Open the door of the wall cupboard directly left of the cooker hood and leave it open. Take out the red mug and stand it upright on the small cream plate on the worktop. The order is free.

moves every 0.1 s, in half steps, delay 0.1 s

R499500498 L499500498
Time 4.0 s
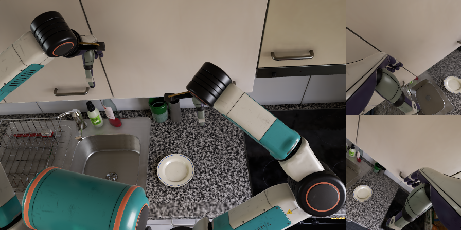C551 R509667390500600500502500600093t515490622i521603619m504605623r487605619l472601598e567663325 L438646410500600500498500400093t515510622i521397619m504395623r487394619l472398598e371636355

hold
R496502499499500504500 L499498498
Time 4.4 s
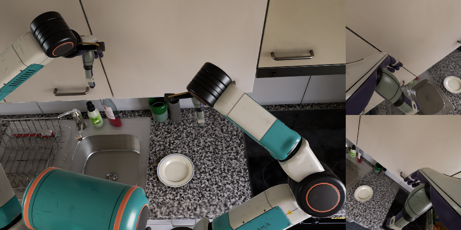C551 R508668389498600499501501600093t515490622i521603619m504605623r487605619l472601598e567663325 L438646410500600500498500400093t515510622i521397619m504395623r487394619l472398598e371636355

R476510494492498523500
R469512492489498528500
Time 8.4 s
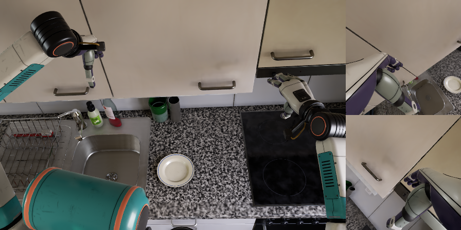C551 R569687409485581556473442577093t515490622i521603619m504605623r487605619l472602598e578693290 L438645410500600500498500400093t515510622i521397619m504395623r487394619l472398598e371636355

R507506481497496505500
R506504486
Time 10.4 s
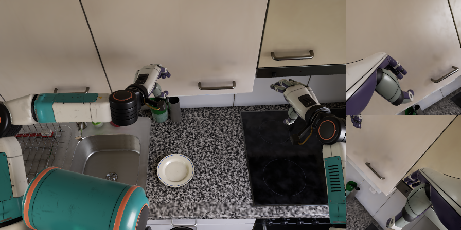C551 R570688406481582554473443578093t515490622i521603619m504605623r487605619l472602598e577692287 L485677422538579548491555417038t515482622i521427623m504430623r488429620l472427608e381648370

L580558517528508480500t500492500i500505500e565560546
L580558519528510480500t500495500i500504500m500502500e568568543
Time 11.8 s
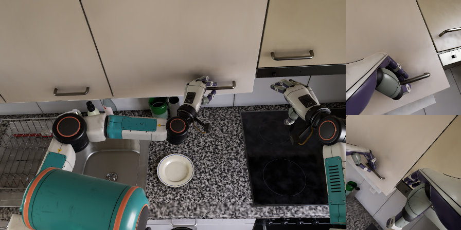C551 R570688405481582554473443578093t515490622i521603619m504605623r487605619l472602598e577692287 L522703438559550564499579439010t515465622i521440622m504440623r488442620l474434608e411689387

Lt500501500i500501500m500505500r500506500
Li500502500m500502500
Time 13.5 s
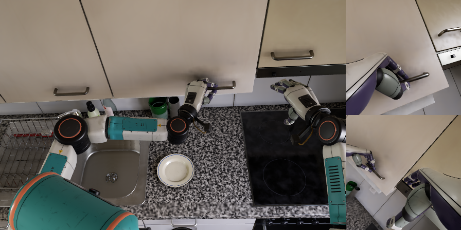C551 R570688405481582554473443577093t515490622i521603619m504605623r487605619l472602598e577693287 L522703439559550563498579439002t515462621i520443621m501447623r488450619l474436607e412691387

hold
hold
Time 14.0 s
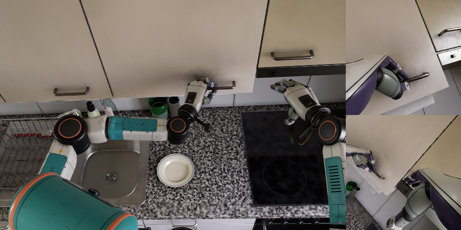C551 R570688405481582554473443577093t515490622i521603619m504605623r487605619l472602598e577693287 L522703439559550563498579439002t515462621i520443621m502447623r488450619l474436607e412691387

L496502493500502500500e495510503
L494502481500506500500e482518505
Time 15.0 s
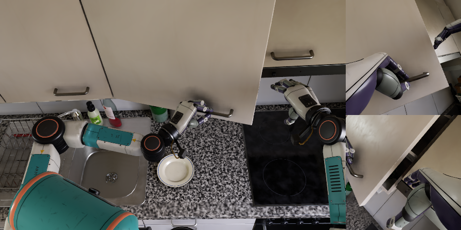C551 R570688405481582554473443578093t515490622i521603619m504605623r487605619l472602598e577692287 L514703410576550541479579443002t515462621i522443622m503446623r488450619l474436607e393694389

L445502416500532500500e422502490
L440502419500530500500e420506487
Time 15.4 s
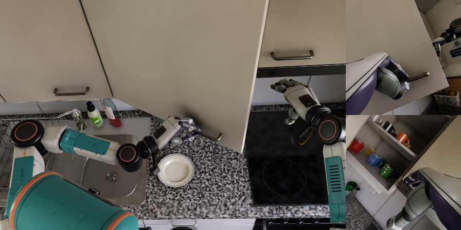C551 R570688406481582554473443577093t515490622i521603619m504605623r487605619l472602598e577692287 L503703391584550523466579450002t515462621i522443622m503447623r488450619l474436607e377695387

L423502430498532501500
L421502436498532501500
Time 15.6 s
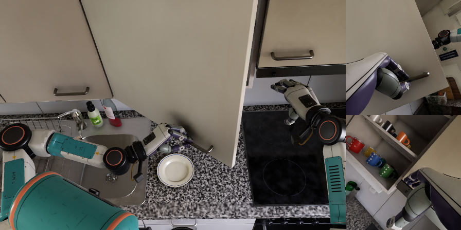C551 R570688405481582554473443577093t515490622i521603619m504605623r487605619l472602598e577692287 L494703381586550509459579455002t515462621i522443622m503447623r488450619l474436607e362696383

L417502441498530501500t505461475m502515491r500504498
L413502445497530499500
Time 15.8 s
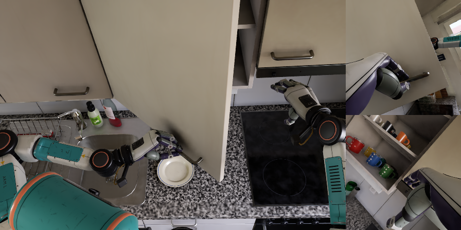C551 R570688405481582554473443577093t515490622i521603619m504605623r487605619l472602598e577692287 L488703375586550502455579459002t516462621i522443622m503446623r488450619l474436607e357698381

L410502452497532499500
L408502457498532501500
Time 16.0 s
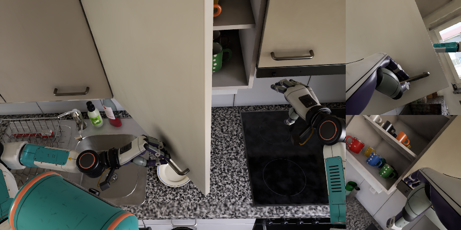C551 R570688405481582554473443577093t515490622i521603619m504605623r487605619l472602598e577692287 L479703369586550492451579465002t515462621i522443622m504446623r488450619l475436607e347701375

L406502462498530501500r500502499
L405502468498530501500
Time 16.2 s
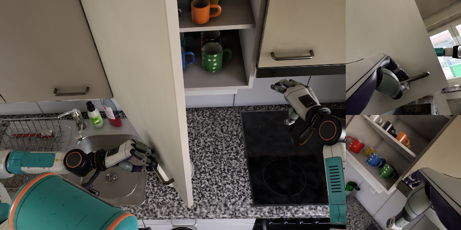C551 R570688405481582554473443577093t515490622i521603619m504605623r487605619l472602598e577692287 L469703364584551481446579471002t516462621i522443622m504446623r488450619l475436607e337704367

L409502475497528499500e442550420
L417502482497526499500e458542432
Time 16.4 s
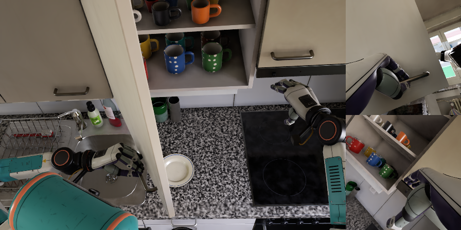C551 R570688405481582554473443577093t515490622i521603619m504605623r487605619l472602598e577692287 L459703360582551472443579477002t516462621i522443622m504446623r487450619l474436607e329708358

L432502489498522501500e469524448
L447502495498516501500
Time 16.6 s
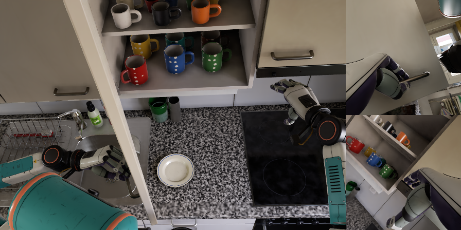C551 R570688405481582554473443577093t515490622i521603619m504605623r487605619l472602598e577692287 L450703357579550464441579483002t516462621i522443622m504446623r487450619l474436607e324713351

L462502498498512501500
L475502500498508501500
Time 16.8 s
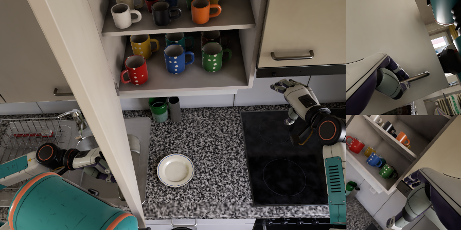C551 R570688405481582554473443577093t515490622i521603619m504605623r487605619l472602598e577692287 L444703356576551459440579487002t516462621i522443622m504446623r487450619l474436607e321714345

hold
Lt505462476
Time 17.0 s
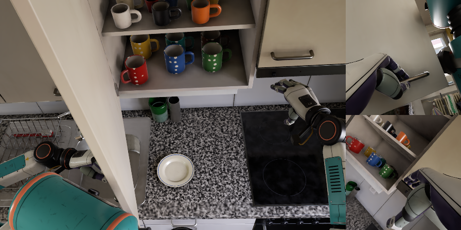C551 R570688405481582554473443577093t515490622i521603619m504605623r487605619l472602598e577692287 L443703356575551458440579488002t516462621i522443622m504446623r487450619l475436607e320714344

hold
hold
R486500508500502504500 Lt503472485i498519493m501511494r501501500l499501500
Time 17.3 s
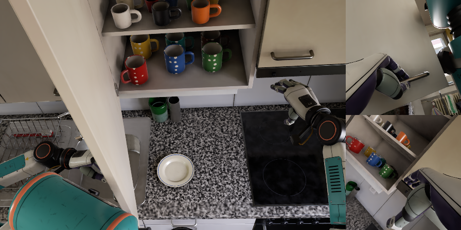C551 R570688405481582554473443577093t515490622i521603619m504605623r487605619l472602598e577692287 L443703356575551458440579488002t516462621i522443622m504446623r487450619l475436607e320714344

R472502515499504510500 Lt500491497i499506499m500503499r500501500
R452504524495506516500 Lt500501500i500499500m500499500r500499500l500499500
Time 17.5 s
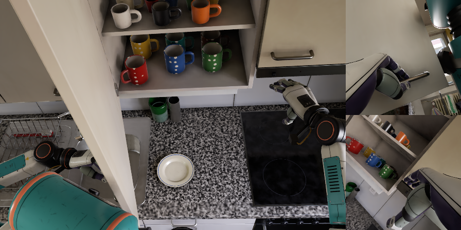C551 R568688406480582554475442578093t515490622i521603619m504605623r487605619l472602598e577692287 L443703356575551458440579488002t516462621i522443622m504446623r488450619l475436607e320714345

R435506531494510522500
R424506540492514527500 L496500502t500501499m500500499r500499500l500498500
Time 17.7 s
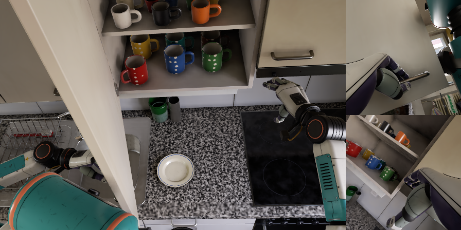C551 R562689409476581553481443580093t515490622i521603619m504605623r487605619l472602598e578692289 L443703356575551458440579487006t516463622i522441622m504444624r487449619l475435607e320714344

R417508543491514530500 L497500504i499500500m500500499r500499500
R412508544492514532500 L496498505t500503499i500498500m500498499r499495500l500496500
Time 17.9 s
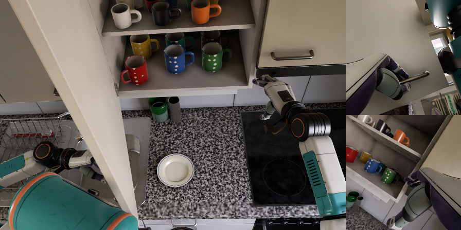C551 R553690414470580552492444582093t515490622i521603619m504605623r487605619l472602598e578692292 L443703356575551458440579487007t516464621i522440622m504444624r487449619l475435607e320714344

R412508544492516532500 L494496506t500506500i500494501m500492499r499490500l498491500
R412508544492516532500 L490494508t499508501i499490501m500488499r499487500l497490500
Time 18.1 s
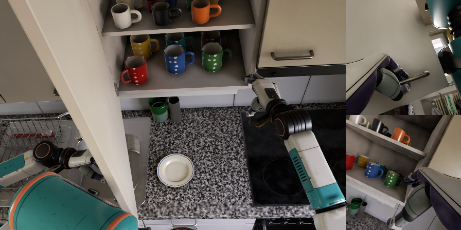C551 R543690418464578551503446584093t515490622i521603619m504605623r487605619l472602598e579692297 L442703356575551458440579487010t516465621i522439623m504442623r487447619l475433607e320714344

R412508544492516532500 L487490509t499508501i499491500m501486498r499484501l496486499
R411508542492514532500 L480484509i499496500m500492500r500491500l499493499
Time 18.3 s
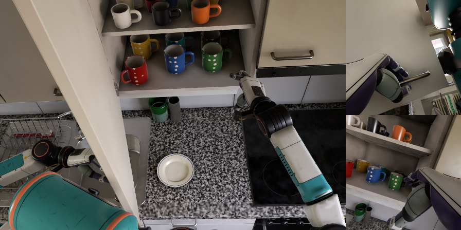C551 R534691423458575551514450585093t515490622i521603619m504605623r487605619l472602598e579696304 L441703358575550458440579487022t515470621i521433623m504434623r487438619l473425607e320714343

R411508542492514532500 L474482510m500499501r501495500l500498500
R411508542492516532500 L466478517l501503500
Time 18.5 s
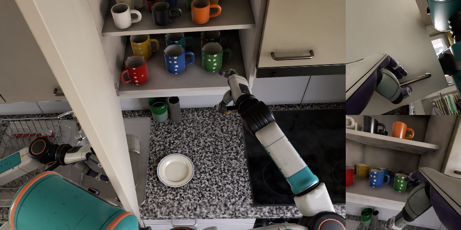C551 R524692428452571551524455586093t515490622i521603619m504605623r487605619l472602598e578701313 L439701359575551458440579487029t515474622i521430623m504428622r486431619l472420607e319713342

R411508542492516532500e472542595 L461474521l501504501
R411508542491516530500e463536598 L460472522m500501500
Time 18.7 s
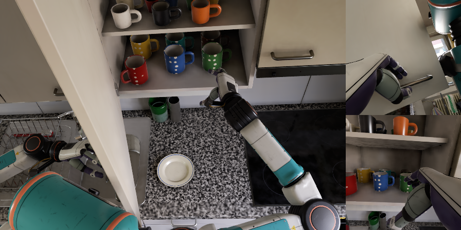C551 R514693433446567552534461586093t515490622i521603619m504605623r487605619l472602598e576706323 L435698361575551458440579487029t515474622i521431623m504430623r487431619l472422607e318712340

R411508542491516530500e455536597 L460472522l500503501
R411508542494514531500 L467476518l500503500
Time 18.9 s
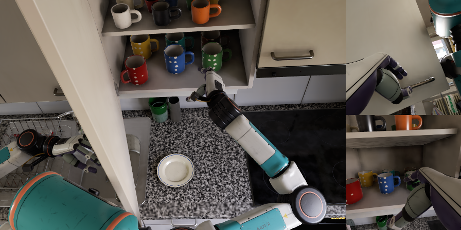C551 R504694437442562553543469585093t515490622i521603619m504605623r487605619l472602598e572710334 L430695363575551458440579487029t515474622i521431623m504430623r487431619l473424607e317710338

R411510542494514531500 L473482513l500503500
R413510541492516532500 L482488510l500503500
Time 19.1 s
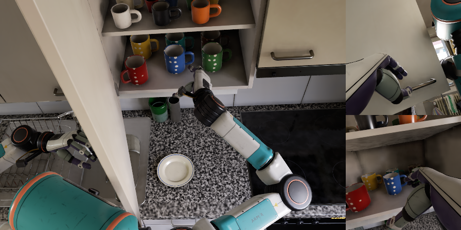C551 R494695442438557554551476583093t515490622i521603619m504605623r487605619l472602598e567714345 L427693365575551458440579487029t515474622i521431623m504430623r487431619l473426608e316709337

R412510539491516530500 L489492506
R419510535492514527500
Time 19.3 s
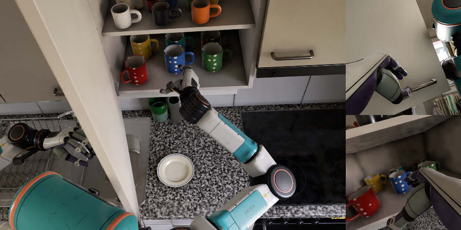C551 R484696447435551556558485580093t515490622i521603619m504605623r487605619l472602598e559718354 L425692366575551458440579487029t515474622i521431623m504430623r487431619l473428608e316708336

R432508530495510523500
R452504522496508518500e456508536
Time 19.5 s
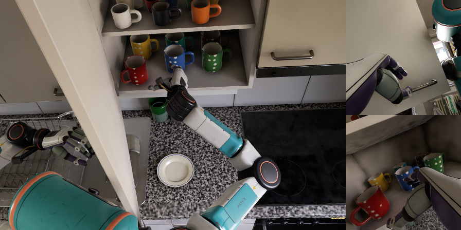C551 R476697451433546558563494578093t515490622i521603619m504605623r487605619l472602598e551721362 L425692367575550458440579487029t515474622i521431623m504430623r487431619l472428608e315708336

R470502512497506511500
R487500505
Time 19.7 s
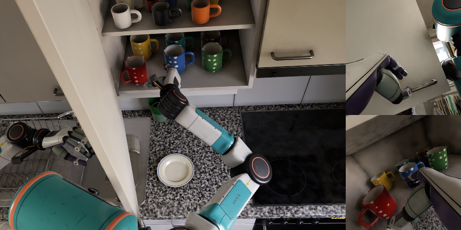C551 R471697453432543559565499576093t515490622i521603619m504605623r487605619l472602598e545722367 L425692367575550458440579487029t515474622i521431623m504430623r487431619l472428608e315708336

hold
hold
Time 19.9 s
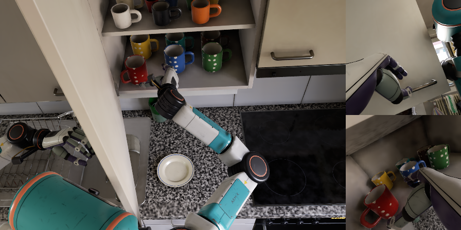C551 R470697454432543560566500575093t515490622i521603619m504605623r487605619l472602598e544722368 L425692366575550458440579487029t515474622i521431623m504430623r487431619l472428608e315708336

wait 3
R499498498
hold
hold
R490500510501498502500
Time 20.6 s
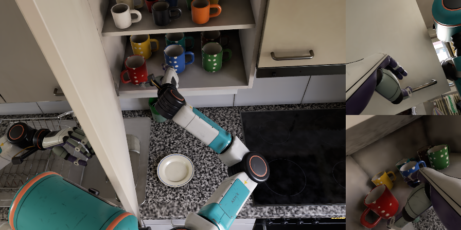C551 R470697453432543560566499575093t515490622i521603619m504605623r487605619l472602598e544722368 L425692366575550458440579487029t515474622i521431623m504430623r487431619l472428608e315708336

R476502522501494502500
R463506536500488500500
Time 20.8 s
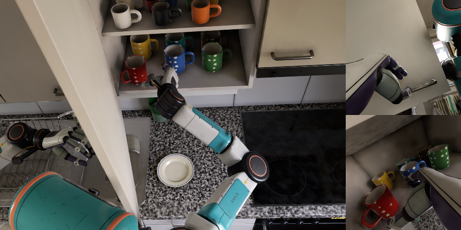C551 R469697454431542559565500576093t515490622i521603619m504605623r487605619l472602598e543723368 L425692366575550458440579487029t515474622i521431623m504430623r487431619l472428608e315708336

R454508546499482498500
R456508545500476500500
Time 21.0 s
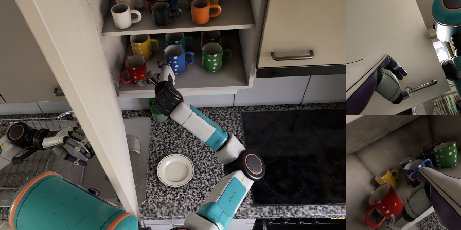C551 R465698458429542556562500579093t515490622i521603619m504605623r487605619l472602598e540723371 L425692366575550458440579487029t515474622i521431623m504430623r487431619l472428608e315708336

R462506539500472500500
R468502529500472500500
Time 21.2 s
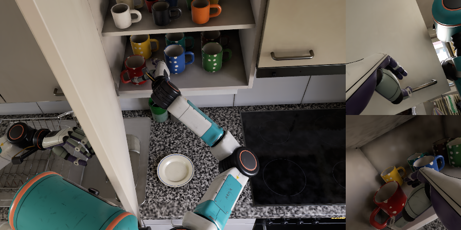C551 R460699463424542550555500584093t515490622i521603619m504605623r487605619l472602598e536722373 L425692367575550458440579487029t515474622i521431623m504430623r487431619l472428608e315708336

R472500520501476502500t500502500i500499501m500498500r500498500l500499501
R476500515501482502500t500505500i500496501m500495500r500495500l500497502
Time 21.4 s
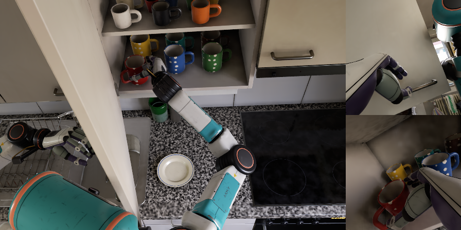C551 R456699466419543541545500589093t515490622i521603619m504605623r487605619l472602598e534721374 L425692366575550458440579487029t515474622i521431623m504430623r487431619l472428608e316708336

R480502513500488500500t500508500i500492502m500492500r500492500l500494503e492488507
R488500507502494499500t500510500i500490503m500490500r500490500l500493504e496490505
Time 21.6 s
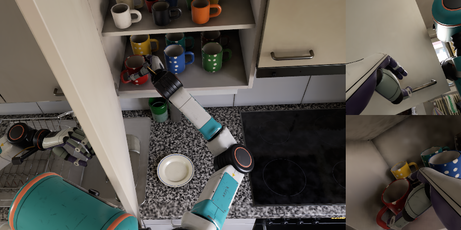C551 R453699468416542535539500592093t515492622i521602620m504603623r488603620l472600599e533721375 L425692366575550458440579487029t515474622i521431623m504430623r487431619l472428608e316708336

Rt500511500i500494502m500489500r500489500l501492504
Rt500511500i500494501m500489500r500489500l501493503
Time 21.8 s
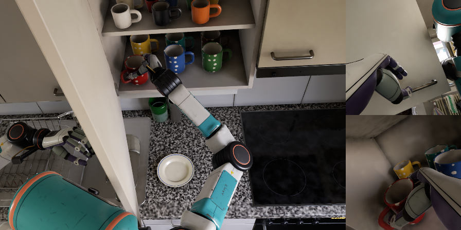C551 R452700469416542533536499593084t515498622i521596621m504597623r488597620l472596601e532720376 L425692367575550458440579487029t515474622i521431623m504430623r487431619l472428608e315708336

Rt500511500i500504499m500489500r500489500l501493503
Rt500507500i500496501m500499500r500499500l500498501
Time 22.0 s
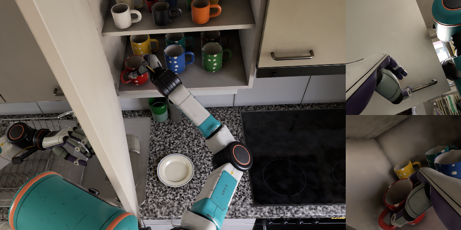C551 R452700469416542533536499593074t515503622i521594622m504590623r488590620l472591603e532720376 L425692366575550458440579487029t515474622i521431623m504430623r487431619l472428608e315708336

Rt501526498i499486502m500496500r500497500
Rt502543491i499473502m500491499r501495500
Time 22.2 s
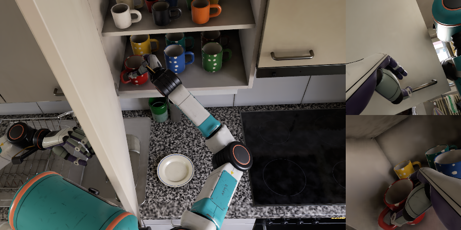C551 R452700469416542533536499593073t516504622i521596621m504589623r487588620l473588605e532720376 L425692367575550458440579487029t515474622i521431623m504430623r487431619l472428608e315708336

R501498497500500500500t503548488i499473501m500489499r501494500
R501498497t503550486i499471501m500486498r501493500
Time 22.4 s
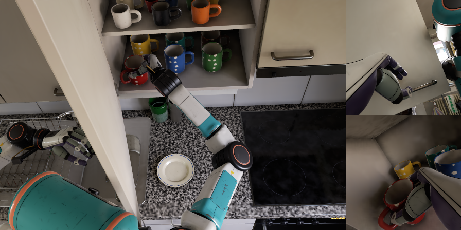C551 R452700469416542533536499593071t515505622i521593622m504588623r487588620l472589604e532720376 L425692367575550458440579487029t515474622i521431623m504430623r487431619l472428608e315708336

R504486495r500493500l500497501
R508474489
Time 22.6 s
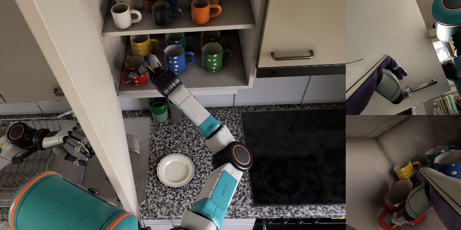C551 R452699469416542533536499593070t515505623i521592622m504588623r488588620l472589604e532720376 L425692367575550458440579487029t515474622i521431623m504430623r487431619l472428608e315708336

R521472468t505551485i500474500
R534482445
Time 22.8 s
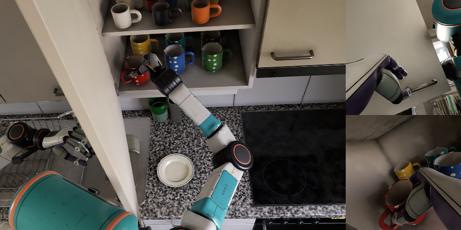C551 R452697468416542533536499593069t513504623i520591622m504587623r487588619l472587605e533719376 L425692367575550458440579487029t515474622i521431623m504430623r487431619l472428608e315708336

R550490425
R558494414
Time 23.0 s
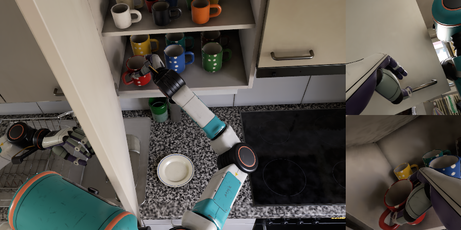C551 R456695462416542533536499593069t513504623i521591622m504587623r487588619l472586605e537719373 L425692367575550458440579487029t515474622i521431623m504430623r487431619l472428608e315708336

R562498409e577500437
R559502408t507549485i499475500m501488498e579498427
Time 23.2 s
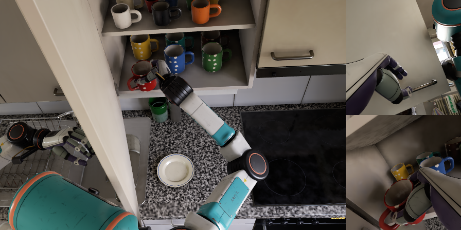C551 R462695453416542534537499593069t513504623i521591622m504587623r487588619l472586605e545720367 L425692367575550458440579487029t515474622i521431623m504430623r487431619l472428608e315708336

R555518408e576504417
R547536410t506548487i499476501m500489499e568506412
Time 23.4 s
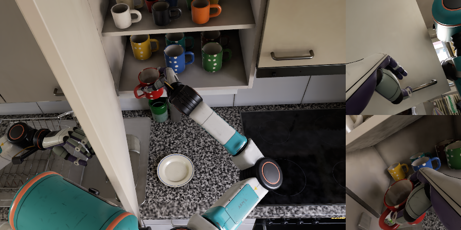C551 R469695444416542534537499593069t513504623i521591622m504587623r487588619l472586605e554720360 L425692367575550458440579487029t515474622i521431623m504430623r487431619l472428608e315708336

R537558418498500501500e558508411
R528574430498502501500t505546487i500477501e549512411
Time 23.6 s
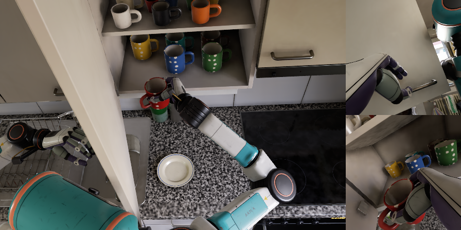C551 R474699434416542534537499593069t515504623i521591622m504587623r487587619l472586605e561721350 L425692366575550458440579487029t515474622i521431623m504430623r487431619l472428608e315708336

R518590449500504500500e534518424
R510600469500504500500t504545488m501490499e518522442
